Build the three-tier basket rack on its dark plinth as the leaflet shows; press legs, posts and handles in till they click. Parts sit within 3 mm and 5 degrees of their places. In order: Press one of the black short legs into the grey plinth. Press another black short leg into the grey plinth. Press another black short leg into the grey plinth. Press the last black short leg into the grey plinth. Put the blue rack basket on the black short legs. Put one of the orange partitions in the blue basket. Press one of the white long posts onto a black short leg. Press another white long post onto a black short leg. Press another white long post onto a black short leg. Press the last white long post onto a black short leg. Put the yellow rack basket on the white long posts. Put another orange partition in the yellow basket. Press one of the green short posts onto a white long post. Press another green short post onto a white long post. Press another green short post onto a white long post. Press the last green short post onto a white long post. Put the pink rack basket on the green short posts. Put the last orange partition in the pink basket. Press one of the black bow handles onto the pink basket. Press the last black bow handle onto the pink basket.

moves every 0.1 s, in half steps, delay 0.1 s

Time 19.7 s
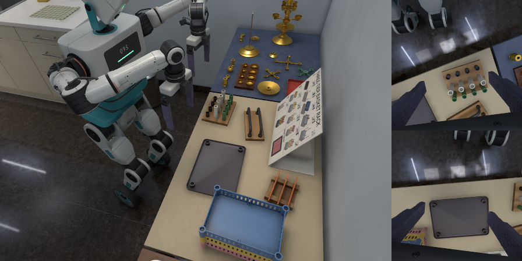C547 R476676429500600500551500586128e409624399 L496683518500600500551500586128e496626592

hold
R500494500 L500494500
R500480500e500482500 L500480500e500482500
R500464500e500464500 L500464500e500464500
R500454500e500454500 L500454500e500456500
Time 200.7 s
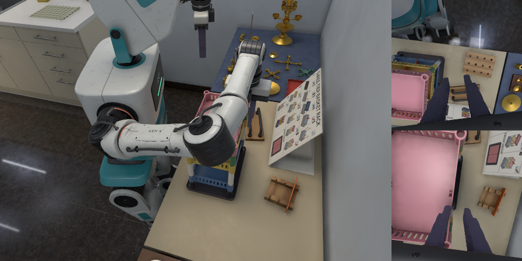C547 R533664404501600502595500468027e501603335 L500641479500600500504500600030e481603546

R566570470508506496500
R566580470508506496500e504540480
R566580470506506496500
R566578472506506496500
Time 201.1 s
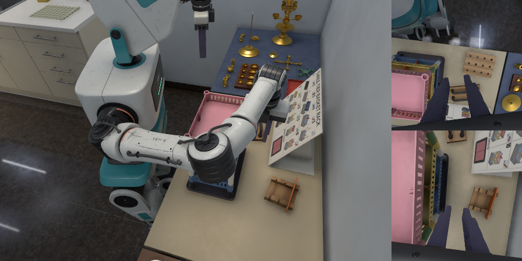C547 R547679397502600508593501464023e502612331 L500641479500600500504500600030e481604546

R564578472508508496500
R564578470508508494500
R566578470506506494500
R566578470506506496500
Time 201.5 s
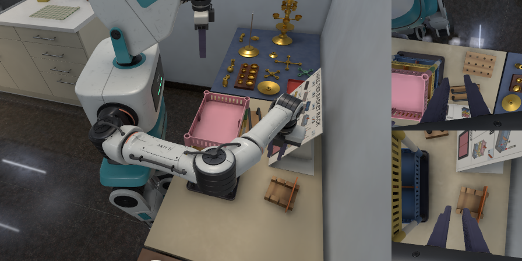C547 R561696391505599513591501459023e504622329 L500641479500600500504500600030e481604546

R564578472506506496500
R564580472508506494500
R558582476508506494500
R552586478506506496500
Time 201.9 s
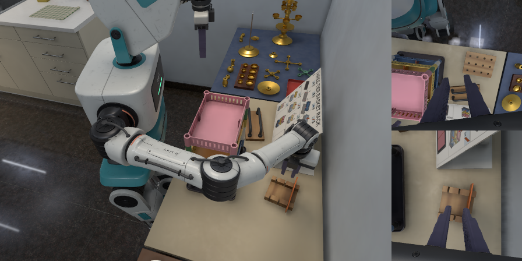C547 R575714384508598518589501455023e506633332 L500641479500600500504500600030e481604546

R540582486504504496500
R522568494504504496500
R510544500
R504520500
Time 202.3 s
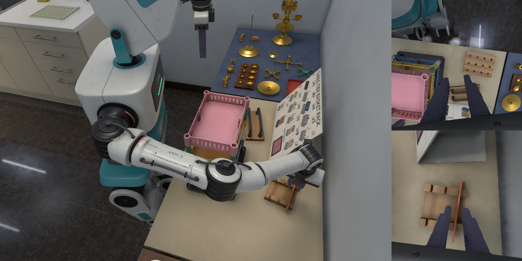C547 R582731381510597521588501452023e508644338 L500641479500600500504500600030e481603546

hold
hold
hold
hold
R502518502
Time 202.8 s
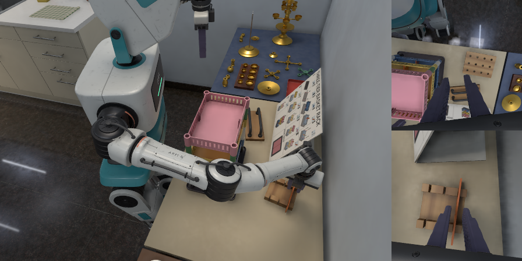C547 R582732381511597521588500452023e508646339 L500641479500600500504500600030e481604546

R502538502500500498500
R500544502
R500540500
R502532500
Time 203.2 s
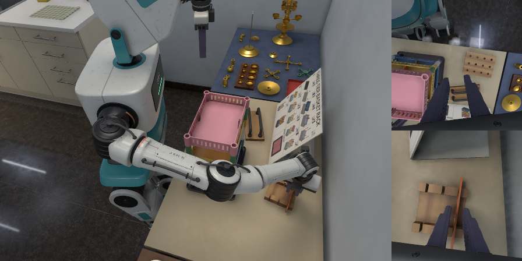C547 R582739381512597521588500452023e508650341 L500641479500600500504500600030e481604546

R500526500
R500514502
hold
hold
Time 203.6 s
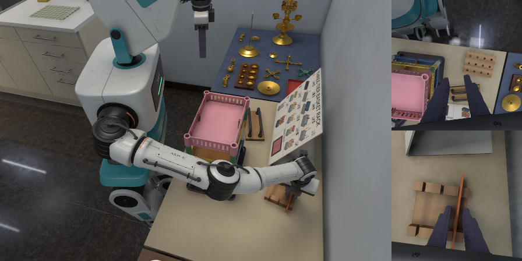C547 R583744381512597521588500452023e508653343 L500641479500600500504500600030e481604546

R500500498500500500477
hold
hold
hold
hold
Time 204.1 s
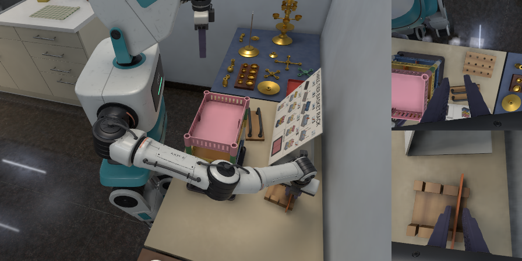C547 R583744381512597521588500452013e508653343 L500641479500600500504500600030e481604546

hold
hold
hold
R500478500
R500456500
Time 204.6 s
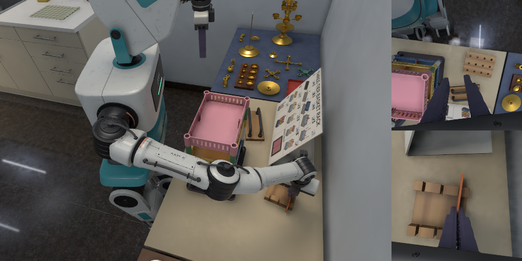C547 R582744381512597521588500452003e508653343 L500641479500600500504500600030e481604546

R500444500500496500500
R500438500500492500500
R500422502500488502500
R498406502500484502500
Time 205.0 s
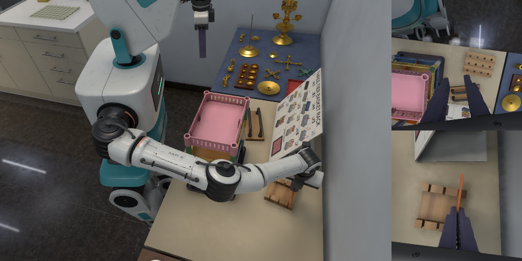C547 R583730381512597522590499456003e508647339 L500641479500600500504500600030e481604546

R498396502500480500500e504444490
R498394500500480500500
R498394500500480502500
R498394500502480502500
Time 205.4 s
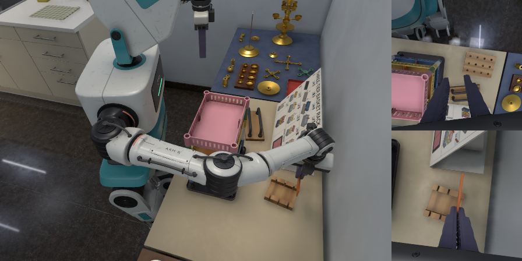C547 R582705381508597523596499471003e508633336 L500641479500600500504500600030e481604546

R500394500500482500500
R498394502500480500500
R492394506500478500500
R482400510500474502500
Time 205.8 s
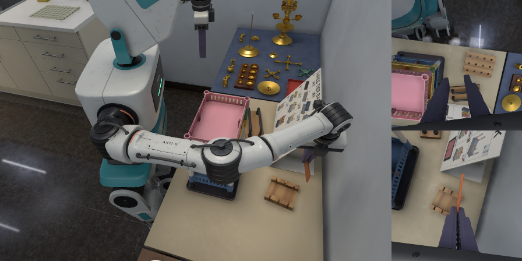C547 R581681382504597525599499486003e508623339 L500641479500600500504500600030e481604546

R466416516498468502500
R450436526500466500500
R438458532500464500500
R432474534500464502500
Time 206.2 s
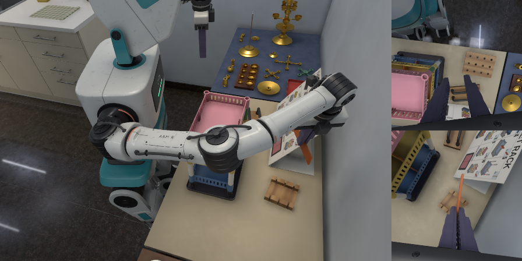C547 R573667386499597524600499508003e507617340 L500641479500600500504500600030e481604546

R430482536500464502500
R428484538500464502500e490488482
R428486538500464502500e490486486
R428486538502462502500
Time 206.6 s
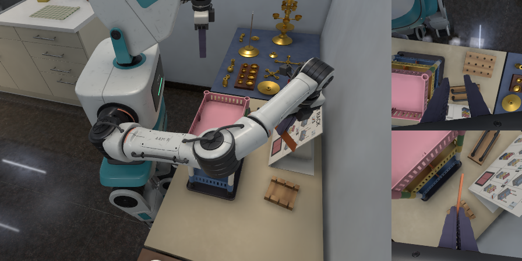C547 R556662395491597522592500538003e505613334 L500641479500600500504500600030e481603546

R428486536502462502500
R430484536500464502500
R430484536500464500500
R430484538500464500500
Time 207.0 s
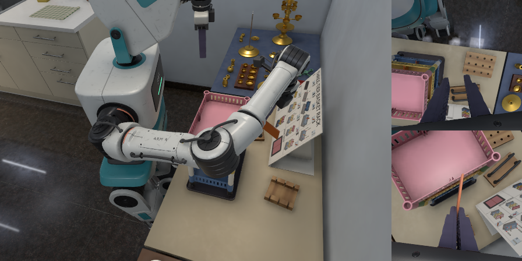C547 R540659404485597519578499563003e504612334 L500641479500600500504500600030e481603546

R428484536500464502500
R428484536500464502500
R430484536500464502500
R430486536500464502500
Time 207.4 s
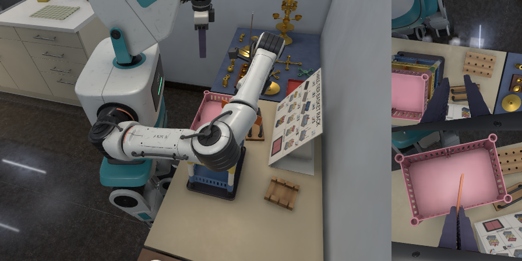C547 R527656411481597515560500580003e505610337 L500641479500600500504500600030e481603546

R434494534500464500500e504488524
R440502530500466500500
R456516522500470502500
R474526512502478502500
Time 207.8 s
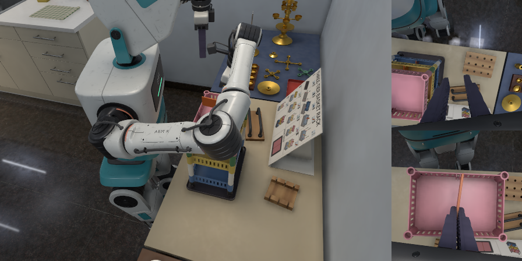C547 R512656419478597508535500594003e506609343 L500641479500600500504500600030e481604546

R488520504
R496508500500498500500
hold
hold
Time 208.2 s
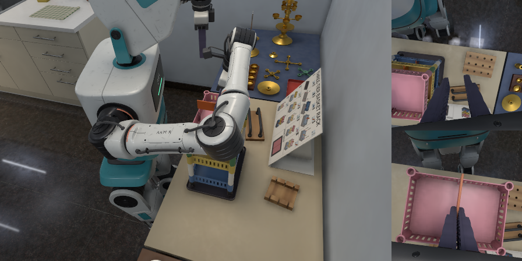C547 R511659419477597507530500595003e507611343 L500641479500600500504500600030e481604546

R504512502
R504526502
R502528500500498500500
R502524500
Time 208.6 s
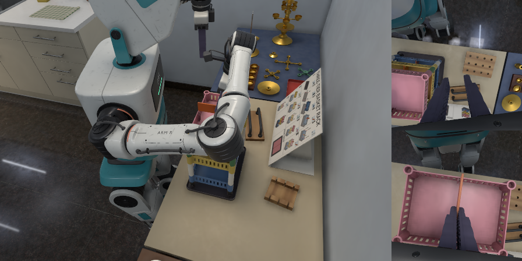C547 R511663419477597507530500595003e508612343 L500641479500600500504500600030e481604546

R502526500
R500532500
R500534500
R500532500
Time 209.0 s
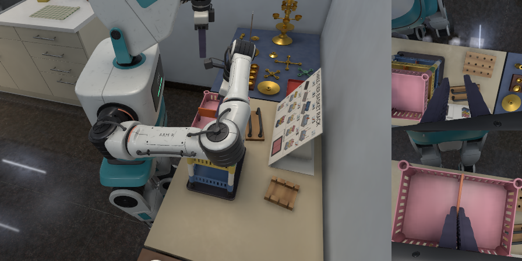C547 R511669419477597507530500596003e508615343 L500641479500600500504500600030e481604546

R500528500
R498522500
R500512500
hold
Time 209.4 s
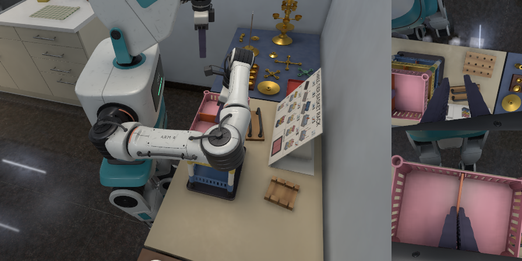C547 R511674419477597507530500596003e509618342 L500641479500600500504500600030e481604546

hold
R500502500500500500521 L510506500498510500503
R500498500 L522514500498520500500
R500482500e496482498 L532532502496528500500
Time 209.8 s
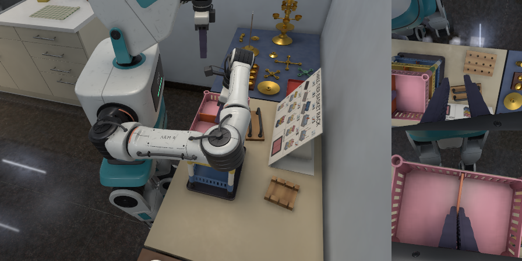C547 R511674419477597507530500595003e509619342 L501642479500600499509501600030e481604546

R500460500e494472500 L538552500496532500500
R502448498 L540562502494534500500
R504446490500498498500 L542564502494536502500
R516450462498494494500 L544564502496534502500
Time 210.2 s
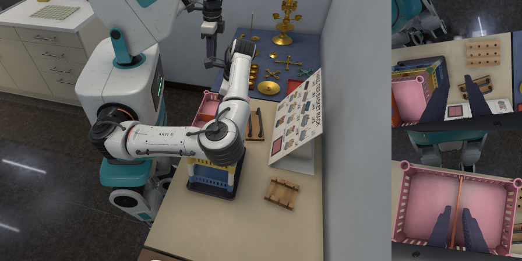C547 R512664418477597507529500596024e507613342 L511656479498600495536505593033e484613547

R526460430498490492500 L542566500496534500500
R532482410498490492500 L540566500496536500500
R536504402496490490500e466496430 L542564502496536502500
R538514400496490490500e460492430 L542564502496534502500
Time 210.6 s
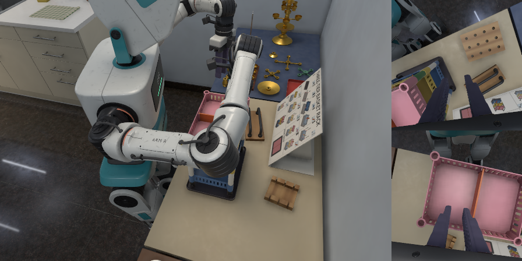C547 R517659403483598505523499597024e504612334 L519668480495600493557508582033e486619548

R538514400498488490500e460502434 L542566502496534502500
R536516400498488492500e462516438 L542564502496534502500
R538518402498490492500e462518444 L542564502496534502500
R538518402498490490500 L540564502496536502500
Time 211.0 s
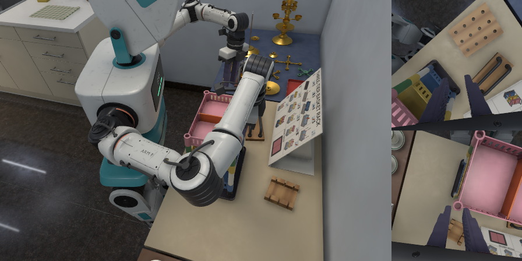C547 R525663381489599502515499599024e495613319 L528683480490599492575513564033e490626545

R536518402496490490500 L540566502498536504500e524518480
R536520402496490490500 L540564502498534504500
R536522408498490490500 L542564504498534502500
R528526430500492492500 L542566504498536502500
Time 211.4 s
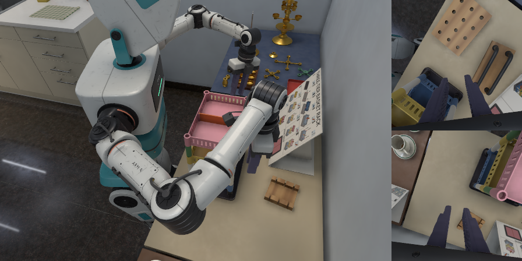C547 R533667359496600501507500600024e485618308 L537697480484599493589517542033e496631541

R518528452498494494500 L540564504498536504500
R510518476498496496500 L540564504498534504500
R502506494 L540566504498534504500
L542566506500534504500
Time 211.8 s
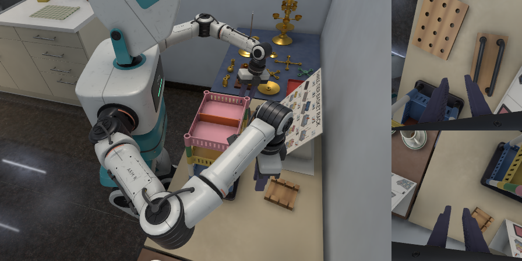C547 R536672350500600500503500600024e480622303 L546712481479598497596521516033e502637533

L540564504500534502500
R500500500 L530556504500528502500e520518460
L520546502500520500500
L512524502500510498500
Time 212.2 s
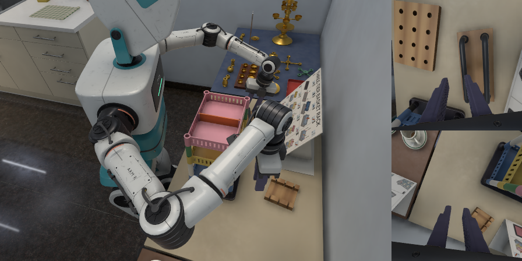C547 R536672350500600500503500600024e480622303 L553725482475597502597525494033e508643522

L502508500500504500500
hold
hold
L500518502500500498500
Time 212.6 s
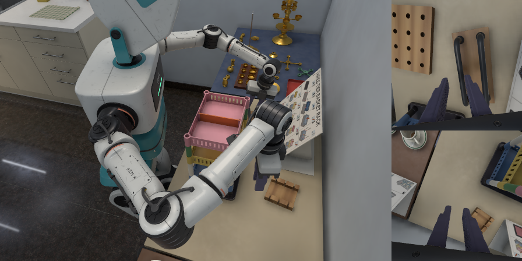C547 R536672350500600500503500600024e480621303 L554727482475597502596525491033e509645520

L498538502
L496544502
L498538500
L500530500
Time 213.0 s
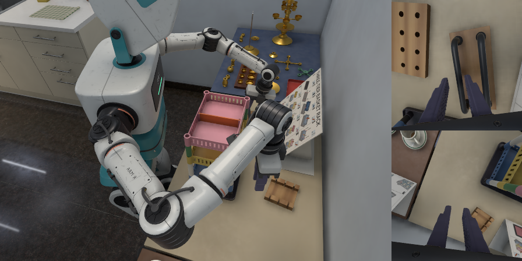C547 R536672351500600500503500600024e480621303 L554734482476597502597524491033e509648520

L500524500
L502514500
hold
L500500500
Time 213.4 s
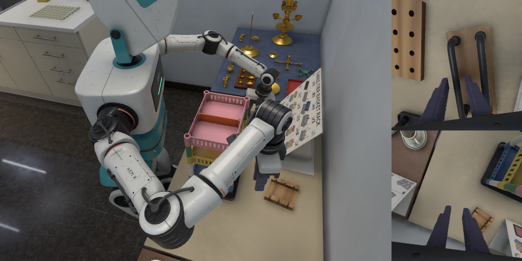C547 R536672350500600500503500600024e480621303 L554739482476597502597524491033e509651518

L498500500500500498467
hold
hold
hold
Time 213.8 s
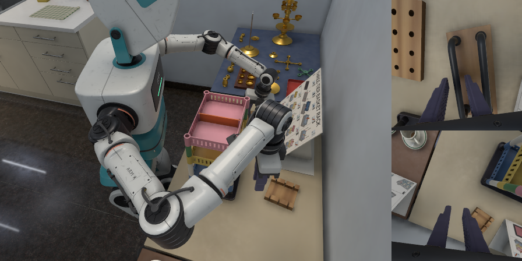C547 R536672351500600500503500600024e480621303 L553739482477597502597523491023e508650519

hold
hold
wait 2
L500480500
L500458500
